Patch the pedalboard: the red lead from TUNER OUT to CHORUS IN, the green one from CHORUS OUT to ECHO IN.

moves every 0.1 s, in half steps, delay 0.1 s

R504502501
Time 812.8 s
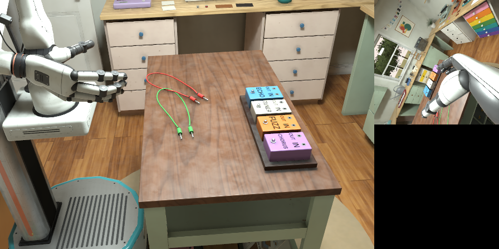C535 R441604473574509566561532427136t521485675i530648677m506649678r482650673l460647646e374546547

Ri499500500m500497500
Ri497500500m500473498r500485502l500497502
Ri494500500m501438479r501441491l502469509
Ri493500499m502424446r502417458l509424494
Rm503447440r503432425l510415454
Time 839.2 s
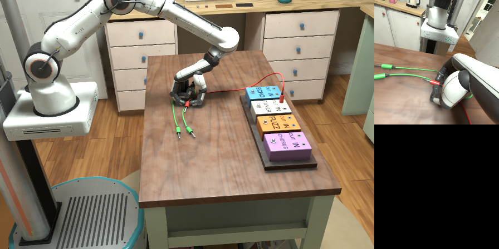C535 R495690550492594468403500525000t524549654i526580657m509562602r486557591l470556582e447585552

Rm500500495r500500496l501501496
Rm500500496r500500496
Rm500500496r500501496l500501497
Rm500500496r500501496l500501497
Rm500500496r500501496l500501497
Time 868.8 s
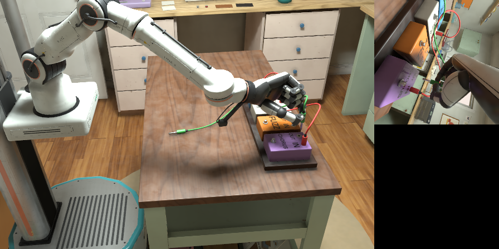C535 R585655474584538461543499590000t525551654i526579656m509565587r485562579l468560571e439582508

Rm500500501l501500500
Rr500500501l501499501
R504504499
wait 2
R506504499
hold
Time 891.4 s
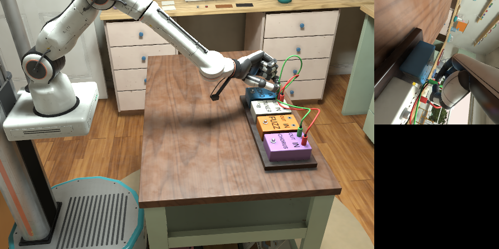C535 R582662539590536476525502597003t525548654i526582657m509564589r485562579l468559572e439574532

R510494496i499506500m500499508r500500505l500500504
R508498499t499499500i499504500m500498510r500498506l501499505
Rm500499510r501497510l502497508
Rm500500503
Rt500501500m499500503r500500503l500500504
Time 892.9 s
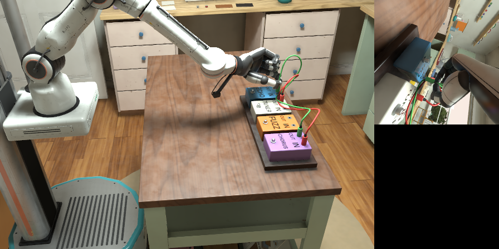C535 R583661539590536476525502597000t524553655i526577657m509562606r486557593l470555585e439574532

Rt503518490i504483489m500499495r500500496l501500496
Rt503519490i504482489m500500495r500500496l501501496
Rt503519490i504482489m500500495r500500496l501501496
Rm500500495r500500496l501501496
R504506499i504482489m500500496r500501496
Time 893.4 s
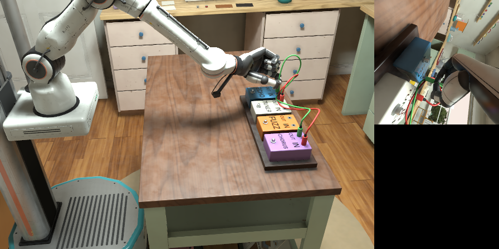C535 R583661539590536476525502597000t525555654i526575656m509562597r486557587l470557578e439574532

R504508499t503520490i504481489m500500496r500501496l500501497
R502514500t503520489i504481488m500500496r500501496l500501497
R502520500m500500496r499501496l500501497
R502526498t503521489m500501496r499501497l500501497
R502532498
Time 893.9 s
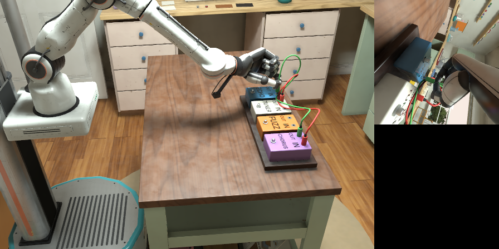C535 R583661539590536476525502597000t524555653i527576656m509562591r486559581l470558574e440574532

R502536498i504480488m500502498r500502498l500501499
R502540500
R500534500
R500532498
R500532498
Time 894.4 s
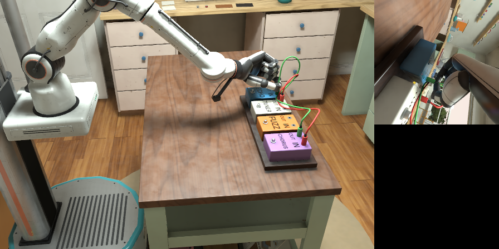C535 R583664539590535476525501597000t523555653i526576656m509564589r486560580l469559572e441576532

hold
R500526500
R502520500
R502518500
hold
hold
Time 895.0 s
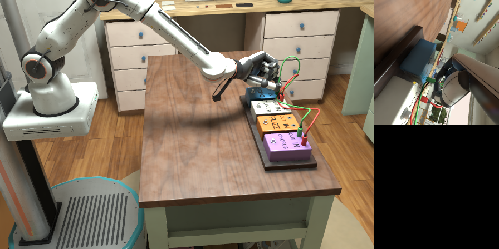C535 R583664539590536476525501597000t523555653i526576656m509564589r486560580l469559572e441576532

R502512500t504517491i503483489m500500501r499501501l500500501
R504504499t503506496i501495495m500500503r500499502l501497503
R504504499t501492501i498510499m499498512r500498507l501499506
R502504500t501487503i497515500m499500511r500497512l501498507
R496502503t501486504i498515502m500500505
R492498503t501492500i499507501m500500503r500499506
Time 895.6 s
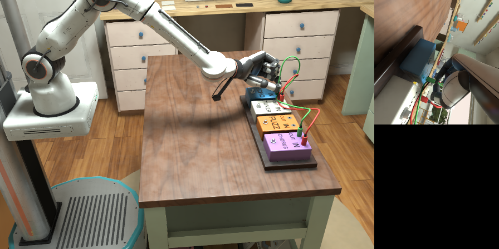C535 R583664539590536476525502597009t524546655i525588656m509563600r486557590l469557580e440575532

R483496505t500499499m500500503l500500502
R473494507i500499500l500500502
R459486511m500500503r500500501l500500502
R450478515500500502500l501500502
R448466515502500510500m500499502
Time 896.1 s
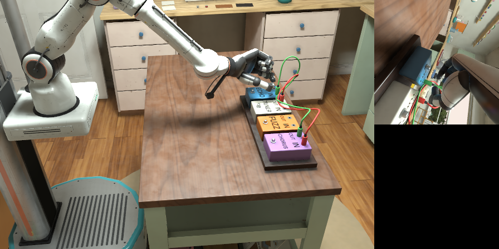C535 R574661541590536476525502597014t524542655i525592657m509563604r486557594l469556583e433568533

R454460514503500518500l501499501
R464460512506500521500l500499501
R473468509506500523500
R485472505506502521500
R488474502505502519500
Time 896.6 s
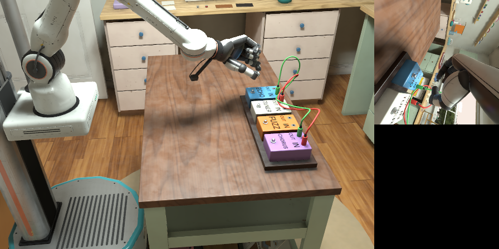C535 R562651545584550478525502597013t524542655i525592657m509562605r486557594l469555584e421559535

R490474504505500519500
R492476501505500519500
R494472501505500517500
R494470501503500518500
R494468501503502518500
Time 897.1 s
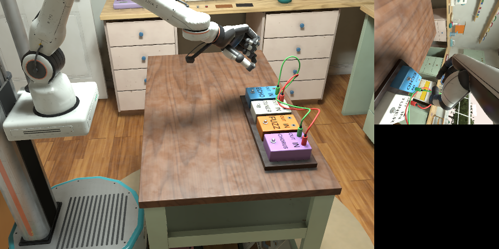C535 R558644546574564480525502597013t524542655i525591657m509562605r486557594l469555584e417556535

R496464501505502515500
R498464500504502511500
R500470500501500508500
R502478502501500504500
R504488499
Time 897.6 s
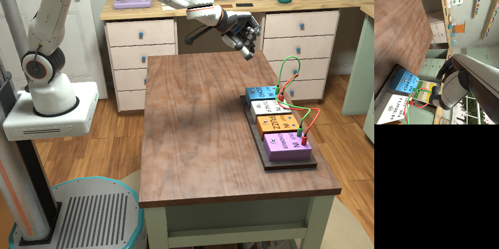C535 R556635546567572481525502597013t524542655i525591657m509562605r486557594l469555584e415555535

hold
hold
hold
hold
hold
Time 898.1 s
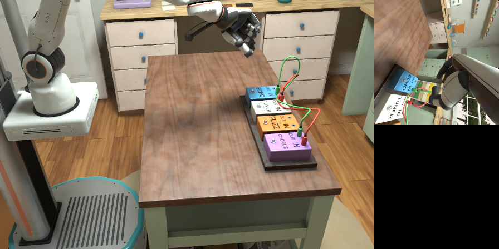C535 R556633546567572481525502597013t524542655i525591657m509562605r486557594l469555584e415555535

hold
hold
hold
hold
hold
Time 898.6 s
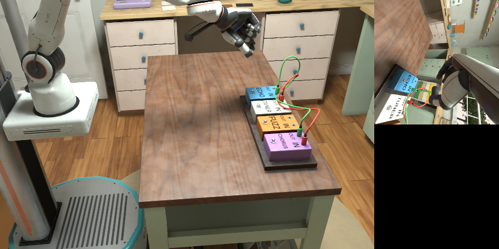C535 R556633546567572481525502597013t524542655i525591657m509562605r486557594l469555584e415555535

done
